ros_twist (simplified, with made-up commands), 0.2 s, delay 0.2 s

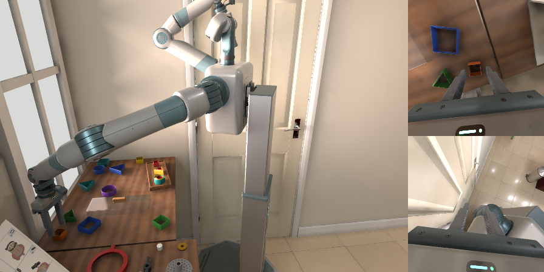R 106 -313 736, -32 -27 -91, -63 77 0, 41. L 630 565 57, 0 0 -100, -21 98 0, 57. Base. Camera -245 1166 807, 31 -87 -38, -94 -33 -2

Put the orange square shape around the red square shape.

right_twist: {linear: {x: 0.000, y: 0.000, z: 0.000}, angular: {x: 0.00, y: 0.00, z: 0.00}}
right_gripper: {position: 0.041}
left_twist: {linear: {x: 0.003, y: 0.000, z: -0.023}, angular: {x: 0.00, y: 0.00, z: 0.00}}
left_gripper: {position: 0.057}
cmd_vel: {linear: {x: 0.000, y: 0.000}, angular: {z: 0.00}}
